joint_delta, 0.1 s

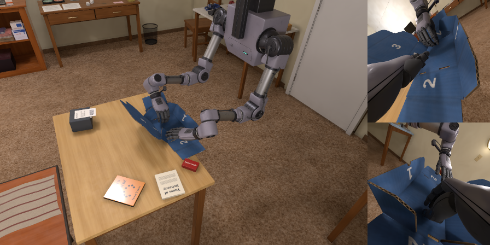R joints 26 -10 78 37 -101 -80, 512 -58 779, -1 15 -99, -6 99 15, 9, tips 16 36 124, 22 60 125, 5 60 125, -12 61 122, -31 61 109. L joints 8 2 99 42 -79 -55, 496 155 761, 10 -17 -98, -53 83 -20, 29, tips 56 -104 74, 30 -143 97, 5 -153 102, -20 -144 97, -44 -122 85. Torso joints 422. Base. Camera 970 992 1702, -38 -67 -64, -88 47 2

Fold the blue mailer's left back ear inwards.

R494500489504513491512t495489502i500500500m500500500r500501500l500500500 L490440501419528518501t500500500i500500500m500500500r500500500l500500500 T499 B500500500
